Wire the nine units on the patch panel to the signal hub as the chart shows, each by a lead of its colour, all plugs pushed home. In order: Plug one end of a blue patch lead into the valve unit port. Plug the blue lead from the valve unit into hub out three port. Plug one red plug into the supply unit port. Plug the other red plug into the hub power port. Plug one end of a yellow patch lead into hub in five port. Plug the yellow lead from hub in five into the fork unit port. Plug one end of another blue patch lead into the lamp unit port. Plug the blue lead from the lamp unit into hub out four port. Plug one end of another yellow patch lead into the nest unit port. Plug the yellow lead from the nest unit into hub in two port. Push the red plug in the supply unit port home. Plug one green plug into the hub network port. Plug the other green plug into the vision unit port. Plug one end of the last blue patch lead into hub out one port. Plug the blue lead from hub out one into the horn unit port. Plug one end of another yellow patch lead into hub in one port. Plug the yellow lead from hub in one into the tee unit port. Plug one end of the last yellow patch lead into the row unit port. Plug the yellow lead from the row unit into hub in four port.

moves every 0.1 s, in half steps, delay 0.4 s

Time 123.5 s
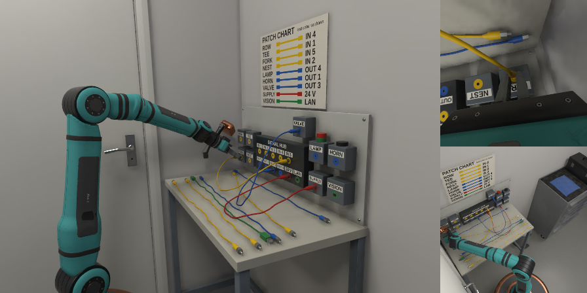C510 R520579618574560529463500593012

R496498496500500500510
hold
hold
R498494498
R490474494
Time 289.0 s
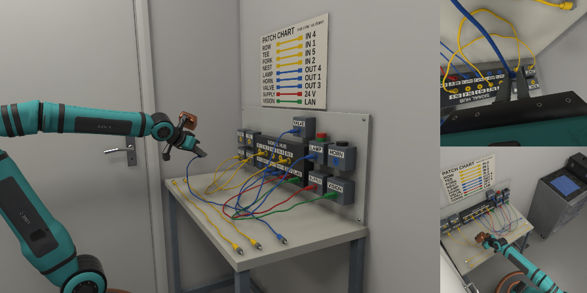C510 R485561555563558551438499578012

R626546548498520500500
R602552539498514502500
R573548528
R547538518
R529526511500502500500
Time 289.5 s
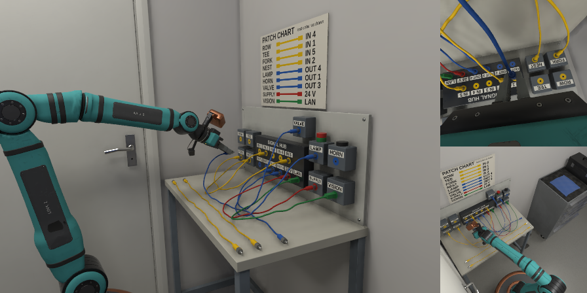C510 R513563565573559534458500591012

R516516505500502500500
R508508502
hold
hold
hold
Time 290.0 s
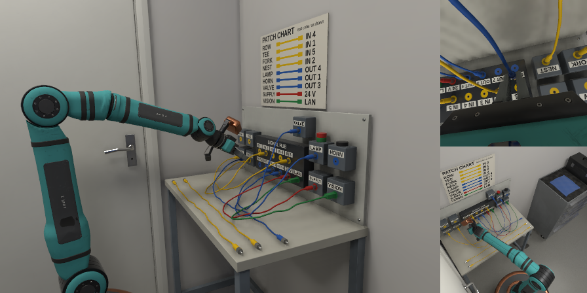C510 R525571570574560530463500593012

hold
hold
hold
hold
hold
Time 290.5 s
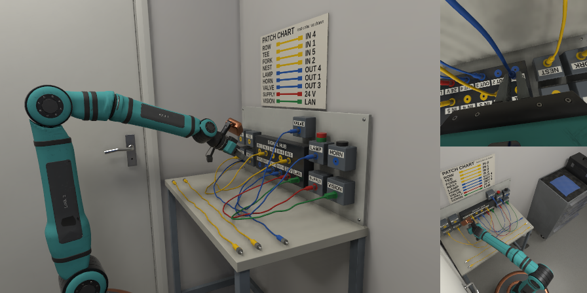C510 R526572570575560529463500593012

hold
hold
hold
hold
hold
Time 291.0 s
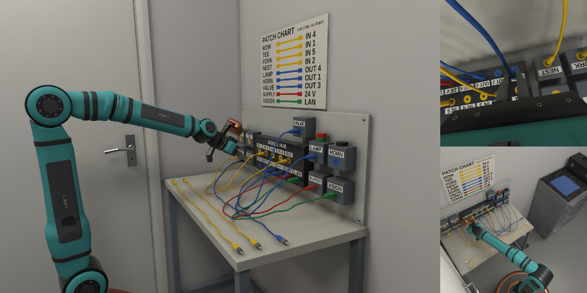C510 R526572570575560529463500593012

hold
hold
hold
hold
hold
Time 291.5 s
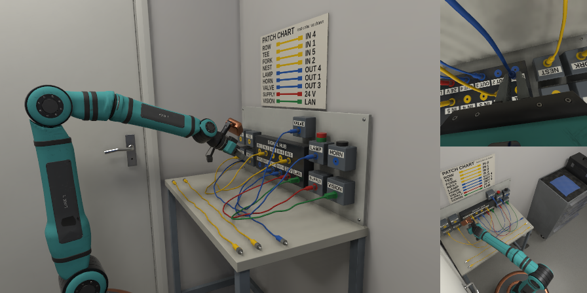C510 R526572570575560529463500593012

hold
hold
hold
hold
hold
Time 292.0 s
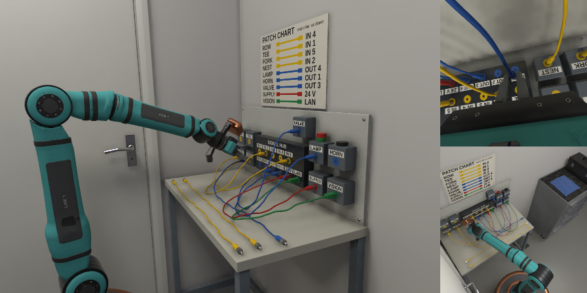C510 R526572570575560529463500593012

hold
hold
hold
hold
hold
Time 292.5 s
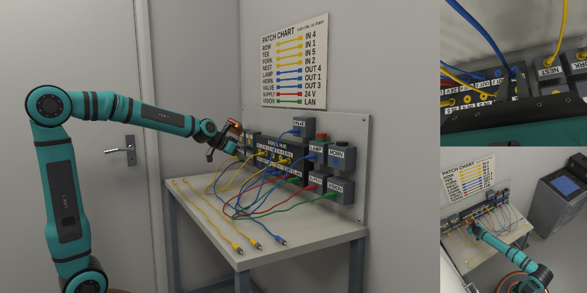C510 R526572570575560529463500593012

hold
hold
hold
hold
hold
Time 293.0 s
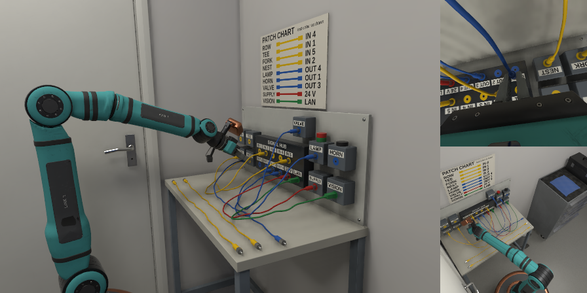C510 R526572570575560529463500593012

hold
hold
hold
hold
hold
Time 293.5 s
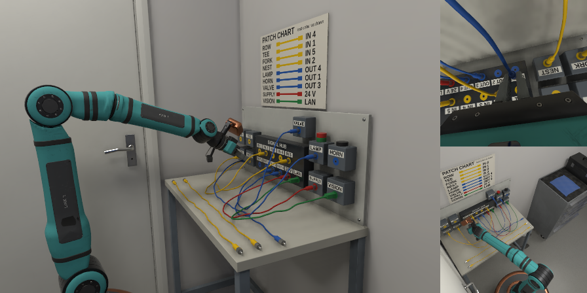C510 R526572570575560529463500593012

hold
hold
hold
hold
hold
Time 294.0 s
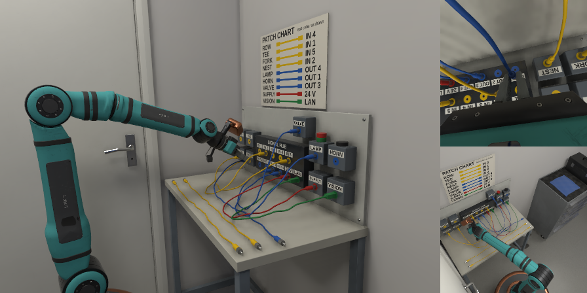C510 R526572570575560529463500593012

hold
hold
hold
hold
hold
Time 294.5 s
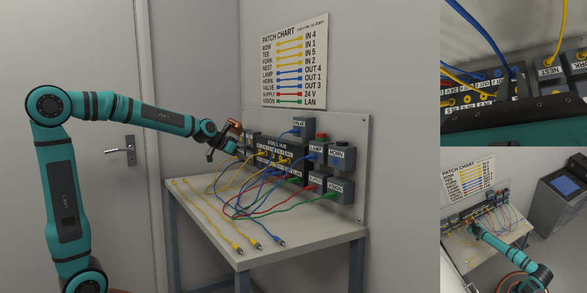C510 R526572570575560529463500593012

hold
hold
hold
hold
hold
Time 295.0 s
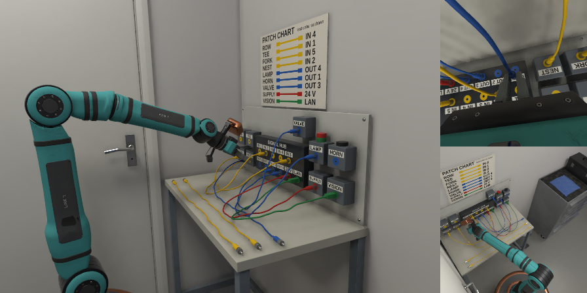C510 R526572570575560529463500593012

hold
hold
hold
hold
hold
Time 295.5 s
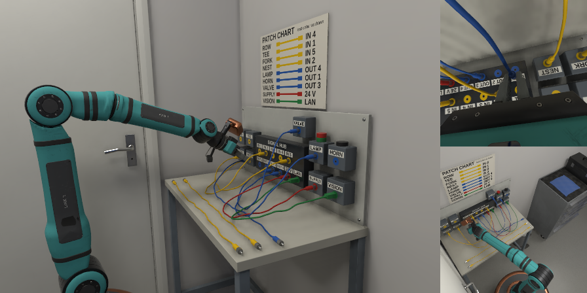C510 R526572570575560529463500593012

hold
hold
hold
hold
hold
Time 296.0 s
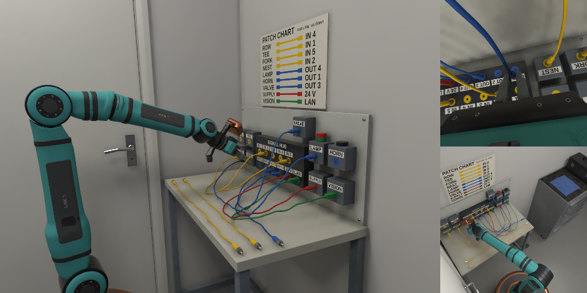C510 R526572570575560529463500593012

hold
hold
hold
hold
hold
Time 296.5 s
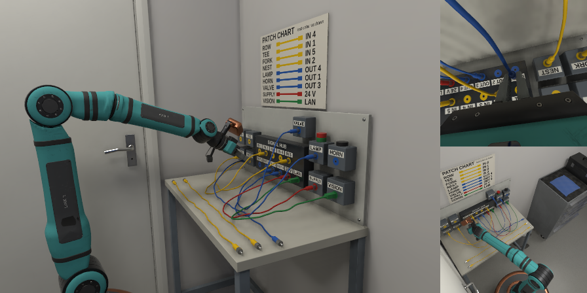C510 R526572570575560529463500593012

hold
hold
hold
hold
hold
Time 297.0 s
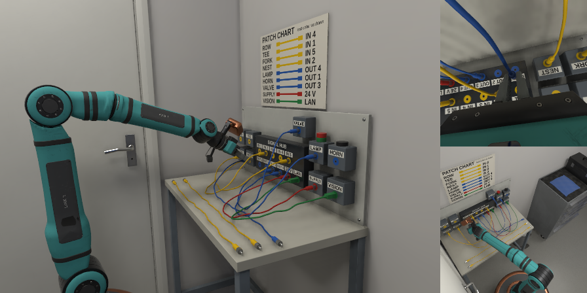C510 R526572570575560529463500593012

hold
hold
hold
hold
hold
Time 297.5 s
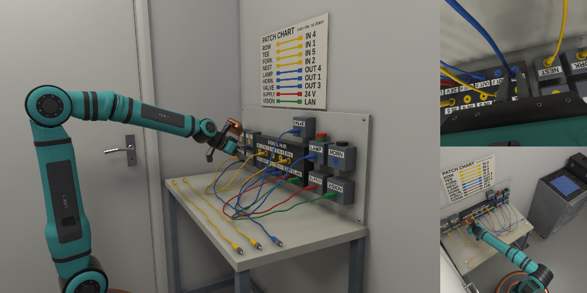C510 R526572570575560529463500593012

hold
hold
hold
R512512505
R527526511500500502500
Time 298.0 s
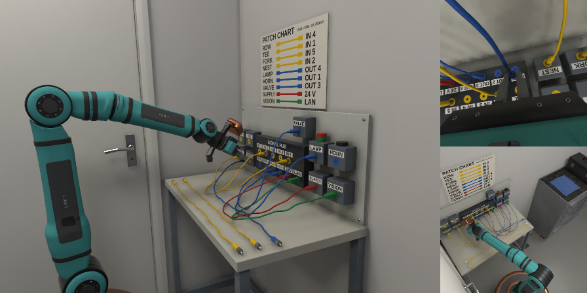C510 R526572570575560529463500593012

R537536516
R541536516
R535526514
R531516512
R526506509
